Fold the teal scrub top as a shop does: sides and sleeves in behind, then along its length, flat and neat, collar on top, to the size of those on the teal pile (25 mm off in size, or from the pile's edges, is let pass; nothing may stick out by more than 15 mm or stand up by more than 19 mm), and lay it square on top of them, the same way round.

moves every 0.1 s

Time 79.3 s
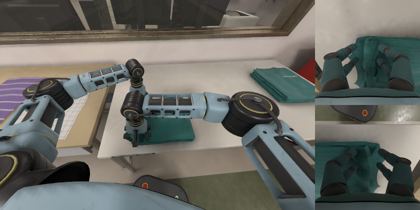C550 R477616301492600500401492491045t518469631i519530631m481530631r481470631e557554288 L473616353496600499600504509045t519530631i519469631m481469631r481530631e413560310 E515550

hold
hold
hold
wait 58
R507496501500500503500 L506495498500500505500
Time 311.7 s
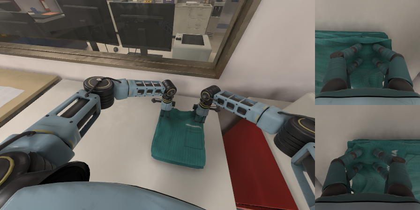C550 R564642342500600500480500402023t519481631i519520631m481520631r481481631e594564275 L513642351500600500520500598022t519519631i519481631m481481631r481519632e449563317 E515550

Ri500499500m500499500
R499496501m500498500 L500496500
R499489501 L500490500i500501500
R499480500m500497500 L499481500
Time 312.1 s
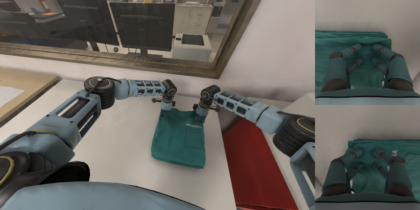C550 R564641343500600500480500402022t519481631i519519631m481520631r481481631e594563276 L513641352500600500520500598022t519519631i519480631m481481631r481519632e449562317 E515550

R499472498 L500474498
R499467491m500499500 L502468492
R498467485 L505467485
R498474480m500501500e516484490 L508473480
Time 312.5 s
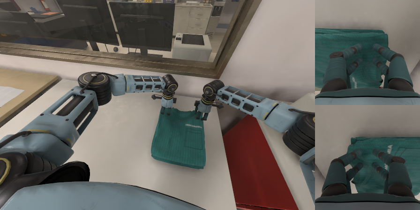C550 R564632340500600501480501402022t519481631i519519631m481518631r481481631e598559274 L514632350500600500520500598022t519519631i519481631m481481631r481519632e447558318 E515550

R497482479 L509482479
R498490484 L507491485
hold
hold
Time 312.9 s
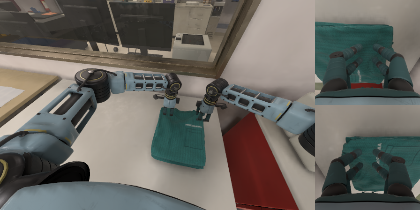C550 R563627336500600501480501402022t519481631i519519631m481519631r481481631e602555271 L516627345500600500520500598022t519519631i519481631m481481631r481519632e446555318 E515550

hold
hold
R501501505 L502501490e502497500
R503503513 L505503482
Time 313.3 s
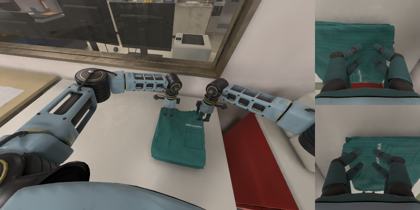C550 R563628336500600500480500402022t519481631i519519631m481519631r481481631e602555271 L517628344500600500520500598022t519519631i519481631m481481631r481519632e447555318 E515550

R504506521 L508506473
R504508525 L510508468
R504512523 L509512471
R503515517 L507515477
